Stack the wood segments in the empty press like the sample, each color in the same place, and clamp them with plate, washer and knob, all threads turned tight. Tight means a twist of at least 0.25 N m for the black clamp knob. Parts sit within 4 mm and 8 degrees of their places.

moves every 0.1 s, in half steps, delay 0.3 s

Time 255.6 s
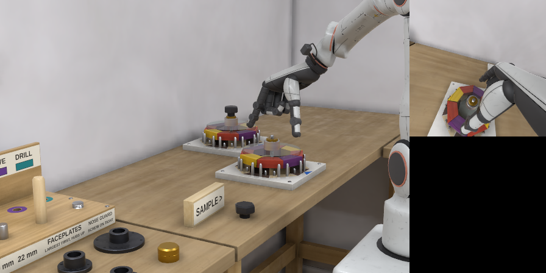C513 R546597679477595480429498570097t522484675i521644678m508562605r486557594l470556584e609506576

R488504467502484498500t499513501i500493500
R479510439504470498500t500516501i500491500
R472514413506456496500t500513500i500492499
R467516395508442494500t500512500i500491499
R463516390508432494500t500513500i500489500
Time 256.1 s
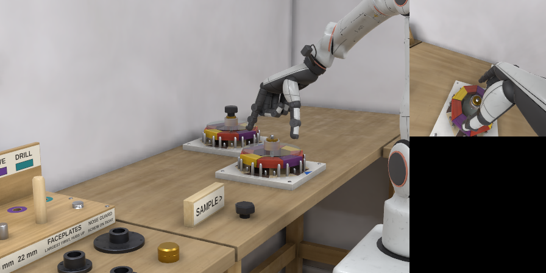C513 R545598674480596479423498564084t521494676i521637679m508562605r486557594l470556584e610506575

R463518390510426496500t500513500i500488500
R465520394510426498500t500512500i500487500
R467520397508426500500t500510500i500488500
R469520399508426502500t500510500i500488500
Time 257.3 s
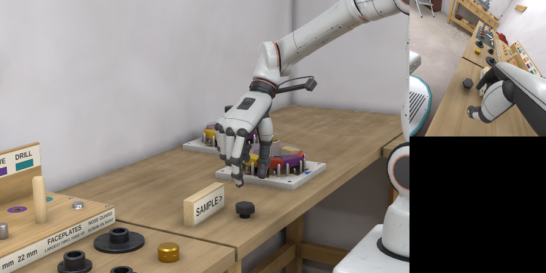C513 R525612606503600500436502423036t521527677i522606678m509562605r486557594l470556584e608506568

R495508482r500500501
Rt500496501
hold
hold
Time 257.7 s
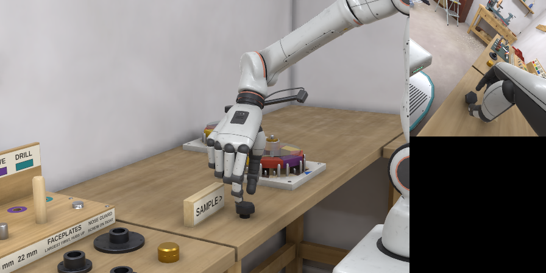C513 R522616592501600501455501411029t521531676i522602678m509562605r486557593l470556584e607506568

R502500500500500500500
R502502500t500504500i500498501
R502516500t500507500i500496501
R502530500i500495500
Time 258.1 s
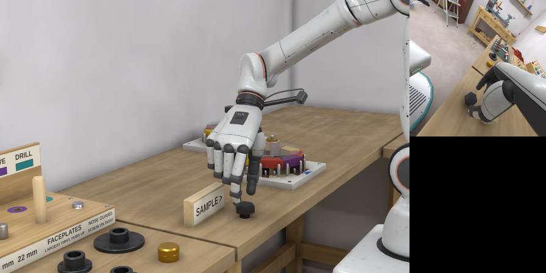C513 R521616592500600500455500411034t521528677i521605678m509562605r486557594l469556584e606506569

R502532500t500505500i500493500
R502526500t500505500i500493500
R502514500i500494500
Rt500504500i500493500
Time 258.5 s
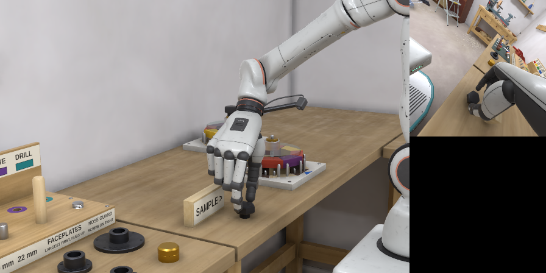C513 R522621592501600500455501411026t521534677i522601678m509562605r486557594l469556584e605506570

Rt500503499i500494499r500500499
R502500500t501510497i501488497m500500496r500500496l501500497
Rt501517495i502483495l501501496
Rt501519495i502483495m500500495r500500496
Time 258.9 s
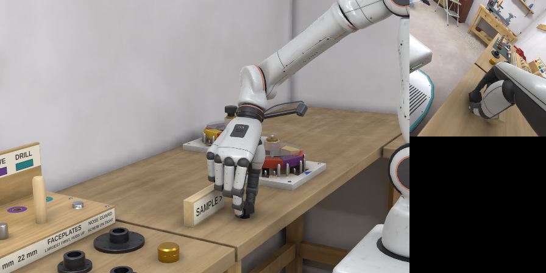C513 R522624592500600500455501411021t521537677i522596679m509562605r486557594l469556584e603506571

Rt501519495i502483495m500500495r500500496l501501496
Rr500500496
R502496502m500500496r500501496l501501497
R502486506t501518496m500500496r500501496l500501497
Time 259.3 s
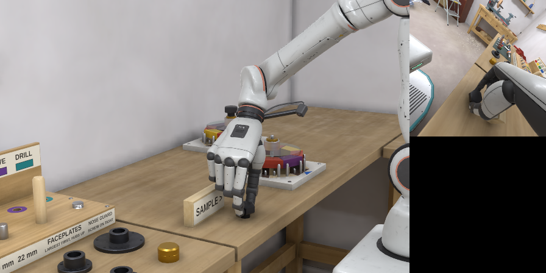C513 R522624592500600500455501411019t521538676i522595678m509562601r486557589l470556581e603506571

R505472516
R512452539500502500500m500500496r500501496l500501497
R519438563500506500500t502518496m500500496r500501496l500501497
R526432585500508500500
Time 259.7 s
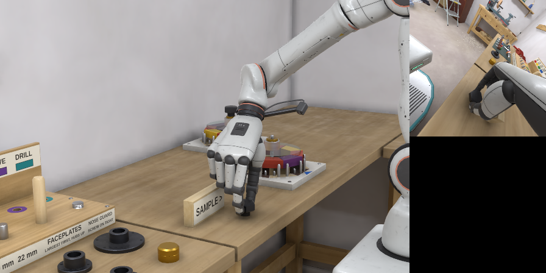C513 R522622593500600500455500411019t521538676i521595678m509562595r486558584l470558576e604506571

R531434599500510498500m500501497r499502498l500501498
R533438607500512498500
R533442611500514498500
R535448612502514496500
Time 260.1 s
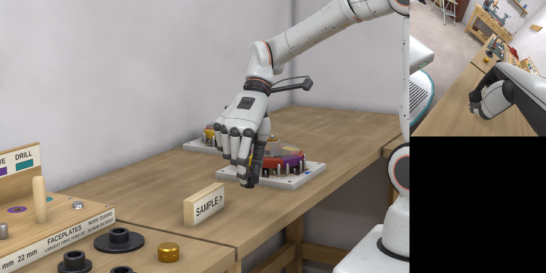C513 R526609608499600500451500413019t521538676i521595678m509562591r486559580l469559573e606506570

R535452616502514496500
R536460618502514498500
R538468620502512498500
R538482622502512498500
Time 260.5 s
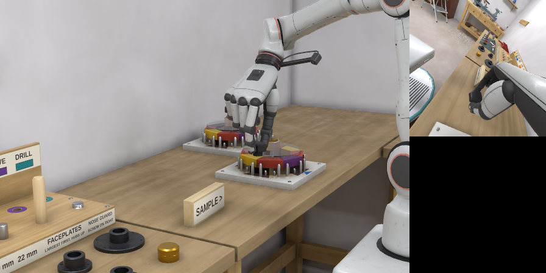C513 R533596632499600500442499418020t521538676i521595678m509563589r486560580l469560572e604507577

R536492620502512498500
R533502613502510498500
R531510597502508498500
R521516567
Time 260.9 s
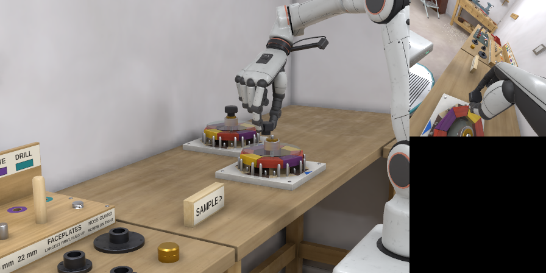C513 R540590658499600499434499425020t521538676i521595678m509563589r486560580l469560572e600510591

R512514537
R505508514
R502502502504500500500
hold
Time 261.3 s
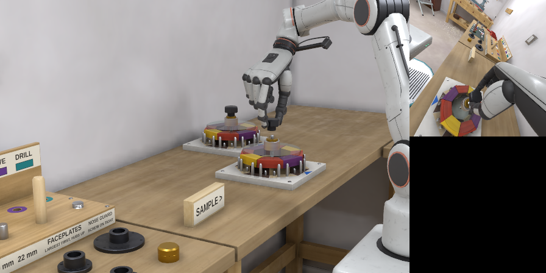C513 R545593677500600499431499428020t521538676i521595678m509563589r486560580l469560572e598517607

hold
hold
R500504500
R500508498
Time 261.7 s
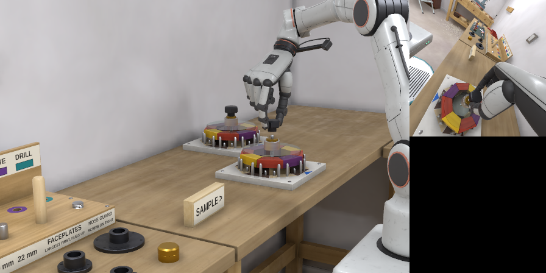C513 R546594678500600500431500428020t521538676i521595678m509563589r486560580l469560572e598518608

R500510498
R502508498
R502510498
R502510498
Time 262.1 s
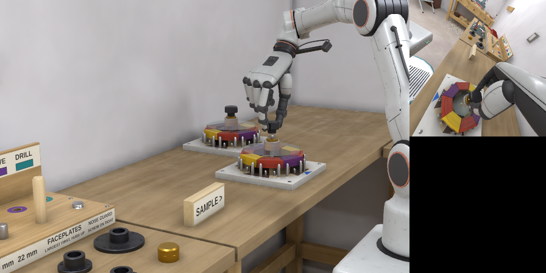C513 R546595678500600500431500428020t521538676i521595678m509563589r486560580l469560572e598518608

hold
hold
R500498498
hold
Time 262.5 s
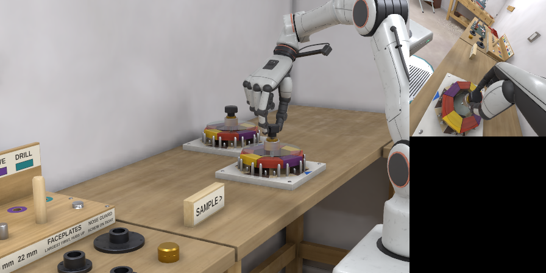C513 R546597678500600501431500428020t521538676i521595678m509563589r486560580l469560572e597518608

hold
Rt500518496m500501500r500501499
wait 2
R500500498500522500500
R500500498500550500500
R500500498502564502500
R502500498502568502500
R502500498502570502500
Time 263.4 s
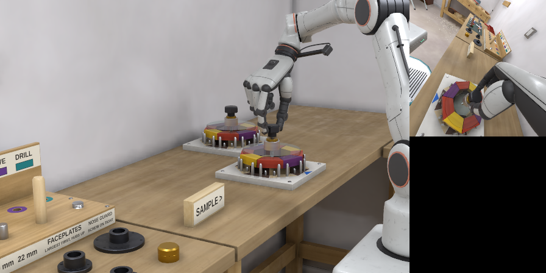C513 R546597678501600500423501437020t521537677i521594678m509564589r486561579l469560572e598517607

R500500498502568502500
R500502498504568502500
R500500498504568502500
R502500498504568502500t503519496
